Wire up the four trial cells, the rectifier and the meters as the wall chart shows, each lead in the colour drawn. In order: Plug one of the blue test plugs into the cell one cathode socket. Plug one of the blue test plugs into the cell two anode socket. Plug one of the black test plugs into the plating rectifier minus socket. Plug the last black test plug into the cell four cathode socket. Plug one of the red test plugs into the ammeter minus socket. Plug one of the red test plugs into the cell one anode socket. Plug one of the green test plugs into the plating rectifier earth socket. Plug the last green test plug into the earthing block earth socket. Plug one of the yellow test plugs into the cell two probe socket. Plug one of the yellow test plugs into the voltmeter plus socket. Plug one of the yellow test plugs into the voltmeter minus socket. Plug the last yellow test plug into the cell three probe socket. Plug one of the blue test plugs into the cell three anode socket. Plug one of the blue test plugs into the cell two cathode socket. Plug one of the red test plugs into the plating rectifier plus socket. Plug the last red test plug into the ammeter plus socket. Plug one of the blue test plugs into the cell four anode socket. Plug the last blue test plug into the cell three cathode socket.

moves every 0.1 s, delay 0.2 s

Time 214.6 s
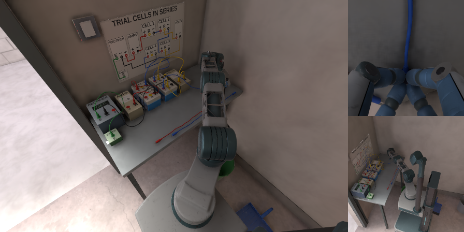C550 R583668460541589519552460575007t500486656i513500656m500511655r490500655e540601382 E466550

R500504500t500504498i492500496m500495497r505500497
R500505500t500506497i490500495m500493496r507500496
Rt500507497i488500494m500491495r509500495
Rt500508496i486500493m500489494r511500494
Rt500510495i484500491m500487492r513500492
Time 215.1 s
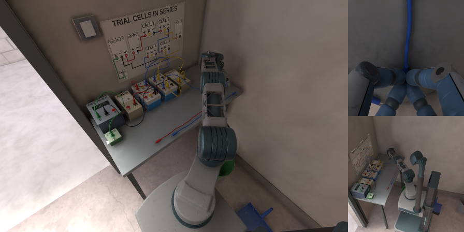C550 R583669461541589520552459575006t500486656i513500656m500511655r490500654e540601382 E466550

Ri483500490m500486492r514500492
hold
Rm500486492r513500492
R501504500
hold
R501503500
R501501500
R501498499
R501494499
R500493499
hold
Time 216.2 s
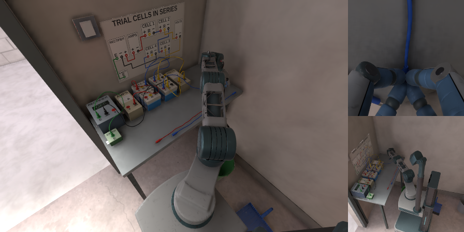C550 R583668460541589519552460575005t500486656i513500656m500510654r491500654e540601382 E466550

hold
hold
Rt500519489i472500480m500475482r524500482
Rt500528480i460500465m500463467r536500467e499494499
Rt500529479i459500463m500463466r537500466e497489500
Re495488501
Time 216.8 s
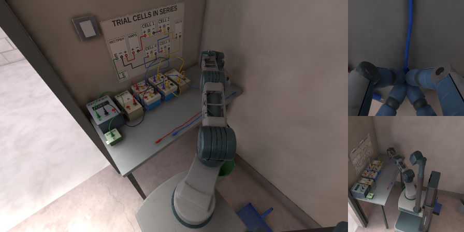C550 R583667460541589519552460575005t500486656i513500656m500510654r492500654e540600382 E466550

R500499500
R500493499e497491498
R501485498500500501500e497488498
R499477496501500502500e500482495
R498471495501501503500e502481491
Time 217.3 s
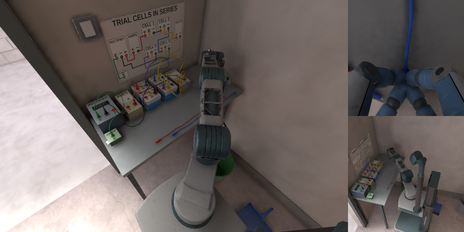C550 R583666460541589519552460575004t500486656i512500656m500509654r493500653e538595382 E466550

R494463492502502506500
R488457490503502509500
R483451487504503512500
R480447485505504514500
R477446483505504516500
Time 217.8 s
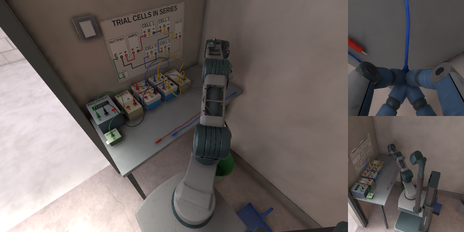C550 R581651457535591521556461573004t500486656i512500656m500509654r493500653e540582376 E466550

R475447482505504517500
R472451480505505519500
R467456477504505520500
R462464472504505520500
R457474467504505520500
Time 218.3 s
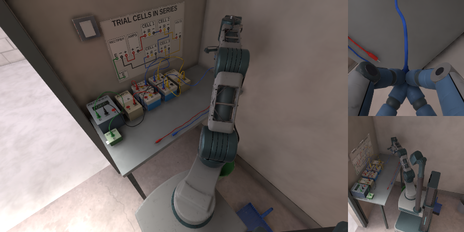C550 R569624449512595528570472566004t500486656i512500656m500509654r493500653e546565359 E466550

R451487466503504521500
R448497467503504521500
R445506478502504522500
R442511491502504522500
R443516508502504523500
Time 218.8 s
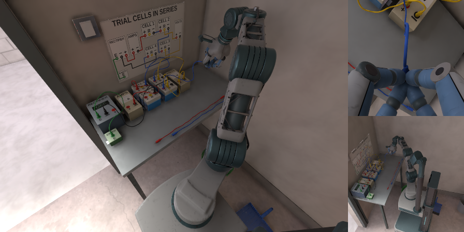C550 R544609432480591536583496556004t500486656i512500656m500509654r493500653e551555340 E466550

R446519519502504522500e500508517
R450521528501503521500
R454522535501503520500
R456523539501503519500
R458524539501503518500
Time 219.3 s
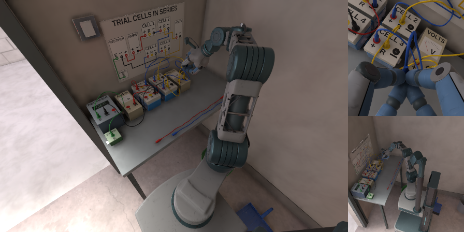C550 R514617436451577540582527550004t500486656i512500656m500509654r493500653e549556343 E466550

R462524536501503517500
R465524532501502516500
R470524527501502513500
R475525522500502511500
R482525516500501508500
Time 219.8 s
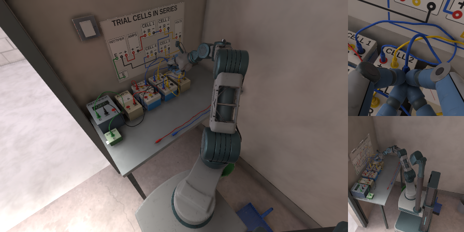C550 R494627453433561543574549547004t500486656i512500656m500509654r493500653e545569364 E466550

R488524510501501506500
R493519505
R495515503500501502500
R497509502
R499504501500500501500
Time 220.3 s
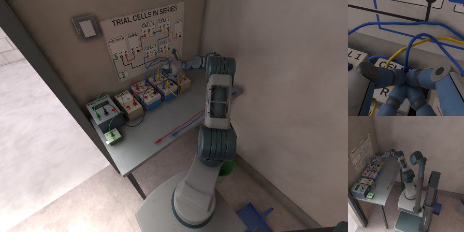C550 R484640462425549544566560545004t500486656i512500656m500509654r493500653e542580373 E466550

hold
hold
hold
hold
R499503501502500499500
R498505502503500498500
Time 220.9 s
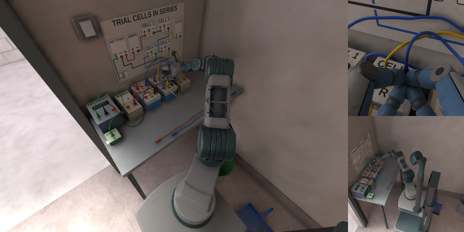C550 R483642462425548544565561545004t500486656i512500656m500509654r493500653e542582375 E466550

R498505501
R499503501
R500503501
R500504501
R500504500
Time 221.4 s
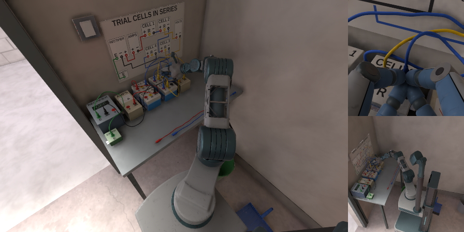C550 R482644463425549545566559546004t500486656i512500656m500509654r493500653e541582375 E466550

R500503500
R500503500
hold
hold
hold
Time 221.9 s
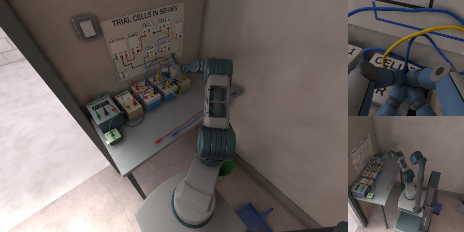C550 R482645463426549545567558546004t500486656i512500656m500509654r493500653e541582375 E466550

R499502500
hold
hold
R501501499497500496500t500532474i455500455m500459459r539500460
R502500498494500491500t500533473i454500453m500458457r540500458
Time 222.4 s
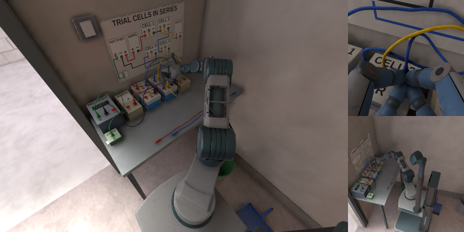C550 R482645463426549546567558546004t500486656i512500655m500509654r493500653e541582375 E466550

R501499498493501488500
R502499499493501488500
R502501499495501492500
R503504499
R504507498
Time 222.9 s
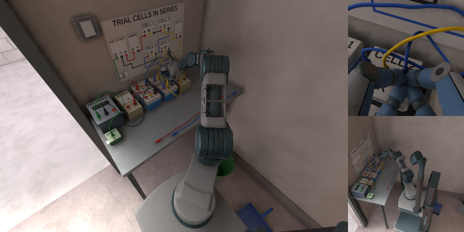C550 R483645463434563541575551541004t500486655i512500656m500509654r494500653e536578374 E466550

R504509498
R503508498
R503509498
R503509499
R503509499
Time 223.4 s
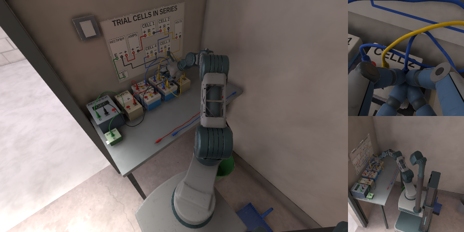C550 R483646462436564541576550541004t500486655i512500656m500509654r494500653e536578374 E466550

hold
R502506499
hold
hold
R502507499e504504500
R502509499
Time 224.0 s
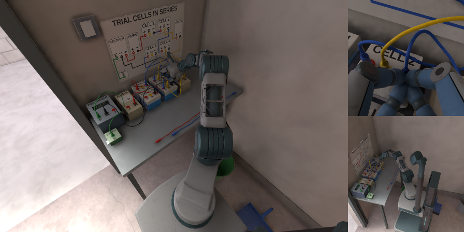C550 R483648462436565541576550541004t500486656i512500656m500509654r494500653e536578374 E466550

R502506499
R501503499499500499500
R501501500
R500500500500500500500i454500454m500458458r539500459
Rt500526482i462500468m500467471r531500473
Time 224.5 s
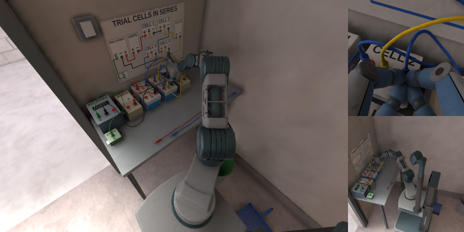C550 R483648462436565541577550540004t500486655i512500656m500509654r494500653e537579374 E466550

Rt500510495i485500491m500488493r509500494
R500499500t500497501i504500501m500507503r490500504
R500498500t500495502i507500502m500509504r487500505
R500496501t500495502i508500502m500510503
R500495500t500493502i510500502m500510502r490500502
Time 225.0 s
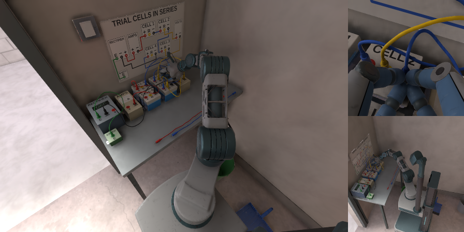C550 R483648462436565541577550540010t500485656i513500656m500513655r489500655e537579374 E466550

R506494497501499499500t500494501i506500501m500509501
R513492493501498498500t500497500i502500500m500506501r497500500
R519485489503493495500t500501500i499500500r501500500
R521478486506488492500m500499500r501500500
R522474481509482487500
